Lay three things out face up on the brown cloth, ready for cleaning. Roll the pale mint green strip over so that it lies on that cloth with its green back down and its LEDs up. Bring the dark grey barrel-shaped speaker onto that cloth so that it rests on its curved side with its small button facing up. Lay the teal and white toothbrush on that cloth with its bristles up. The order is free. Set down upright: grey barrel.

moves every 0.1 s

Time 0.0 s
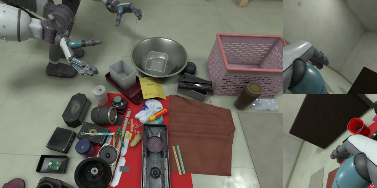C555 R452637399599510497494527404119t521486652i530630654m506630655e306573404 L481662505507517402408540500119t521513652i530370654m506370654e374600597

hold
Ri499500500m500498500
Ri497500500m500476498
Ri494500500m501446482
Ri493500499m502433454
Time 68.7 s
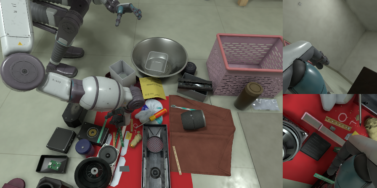C555 R458727367411546502544585472011t522535653i523579654m509554592e408609348 L481662505507517402408540500119t521513652i530370654m506370654e368628619

R499511501t500499500i500501500m500500501
R499510500t500501500i500500501m500500501
R499506500t499498501i499504501m500500503
hold
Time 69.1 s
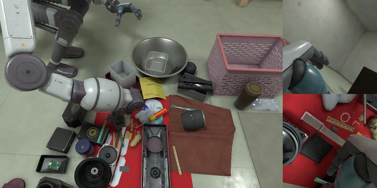C555 R458731367411546502544585472009t522537653i524578655m509554592e409611349 L481662505507517402408540500119t521513652i530370654m506370654e368628619

hold
hold
R496502499t500502500i500499500
R493504499499501500500i500498500
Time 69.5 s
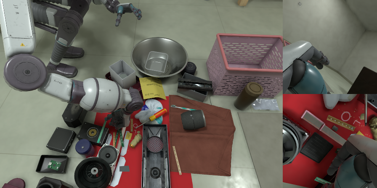C555 R457732367412547502544585472010t521537653i523579655m509554593e408611349 L481662505507517402408540500119t521513652i530370654m506370654e368628619

R491505500t501504499i501496499m500500499
R491504500t500501500i500499500m500500501
R491504499
R492504499t500502500i500498500m500500499
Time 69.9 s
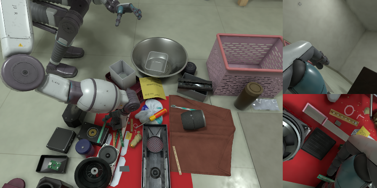C555 R453734367411546502544585471007t521538653i523578655m509554593e406611349 L481662505507517402408540500119t521513652i530370654m506370654e368628619

R495503500t501505499i501495499m500499496
Rt500502500i500498500m499500500
Rm500500501
Rt500503499i500497499m500501498
Rt499501500i500499500m500501501
Rt499503501i500497501
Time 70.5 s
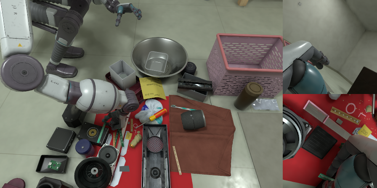C555 R452734367412547502544585471001t522543652i524573654m509554590e406611349 L481662505507517402408540500119t521513652i530370654m506370654e368628619

R500500500500500501500i500499501
Rt500503500i500496500m500500501
Rt501506500i501494500
Rt500506500
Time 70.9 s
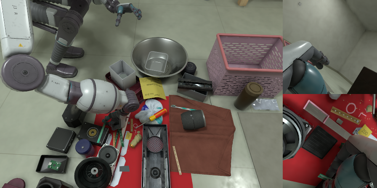C555 R452734367411546502543585471000t521546653i524570655m508555593e406611349 L481662505507517402408540500119t521513652i530370654m506370654e368628619

Ri501495500
Rt500501499i500497499
Rt501504498i501494498m500500498
Rt501507497i501493497m500499496
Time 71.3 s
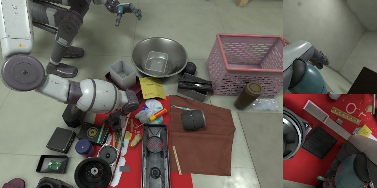C555 R452734367411546502543585471000t521548653i525567655m508555593e406611349 L481662505507517402408540500119t521513652i530370654m506370654e368628619

hold
Rm500500496
Rm500500496
Rm500500496
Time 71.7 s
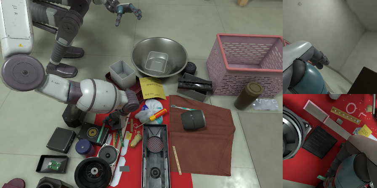C555 R452734367411546502543585471000t522549653i525567655m508554587e406611349 L481662505507517402408540500119t521513652i530370654m506370654e368628619

Rm500500496
hold
Rm500500496
hold
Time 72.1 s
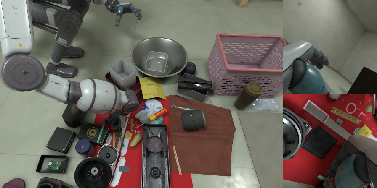C555 R452734367411546502543585471000t522549653i525567655m508554583e406611349 L481662505507517402408540500119t521513652i530370654m506370654e368628619

Rm500500496
hold
R500495500m500501498
R500490500
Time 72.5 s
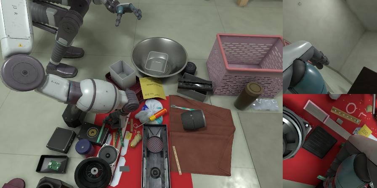C555 R452733367411546502543585471000t522549653i525567655m508555579e406611349 L481662505507517402408540500119t521513652i530370654m506370654e368628619

R500488500
R500488500
R500489500500500500500
R500490500
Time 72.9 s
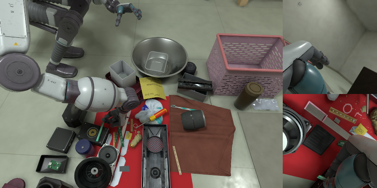C555 R452728367411546502544585471000t522549653i525567655m508555579e404608346 L481662505507517402408540500119t521513652i530370654m506370654e368628619

R500494500
hold
R500500500
hold
R501498500
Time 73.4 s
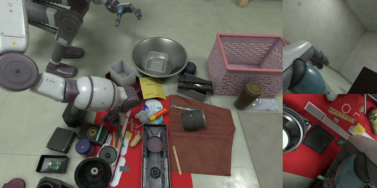C555 R452727367411546502544585471000t522549653i525567655m508555579e404607346 L481662505507517402408540500119t521513652i530370654m506370654e368628619

R503490500
R507480500e503488492
R511470499
R515464498499500499500
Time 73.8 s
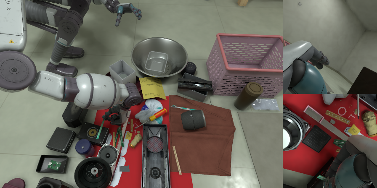C555 R455719366411546501544585471000t522549653i525567655m508555579e405602343 L481662505507517402408540500119t521513652i530370654m506370654e368628619

R522465497499500495500
R529470495499500490500
R534478493498500486500
R536486492498500483500
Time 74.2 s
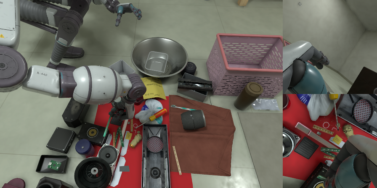C555 R467706364419558500555577469000t522549653i525567655m508555579e405595338 L481662505507517402408540500119t521513652i530370654m506370654e368628619

R536493492498500482500
R535496491497500481500
R534498492497499481500e496491495
R534498492497499481500
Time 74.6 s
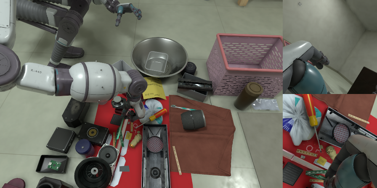C555 R483705360437578497574558466000t522549653i525567655m508555579e403591336 L481662505507517402408540500119t521513652i530370654m506370654e368628619

R535498491497500480500
R534499491498500480500
R533499491498499481500
R534499492497499480500
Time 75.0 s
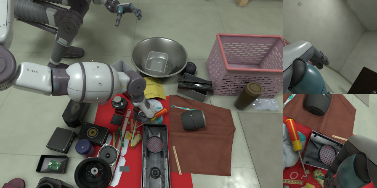C555 R500704356461592493587534465000t522549653i525567655m508555579e401590336 L481662505507517402408540500119t521513652i530370654m506370654e368628619

R534500492497499480500
R533501491497499480500
R533500491497500480500
R533501492497500480500e494518510
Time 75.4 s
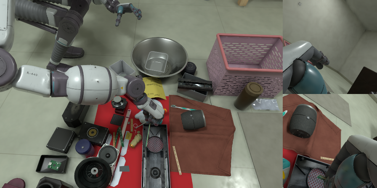C555 R516704352489599489593507464000t522549653i525567655m508555579e399595338 L481662505507517402408540500119t521513652i530370654m506370654e368628619

R534501491496500480500
R534502491496499480500
R533502492497499480500
R533502492497500480500
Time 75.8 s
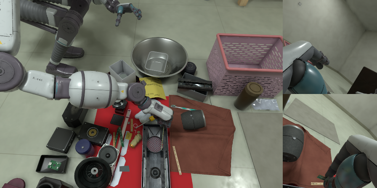C555 R532704348517597484591478466000t522549653i525567655m508555579e397607345 L481662505507517402408540500119t521513652i530370654m506370654e368628619

R532503492497500480500
R532504491497500481500
R528506492497500483500e502547547
R525508494497500485500e505547552
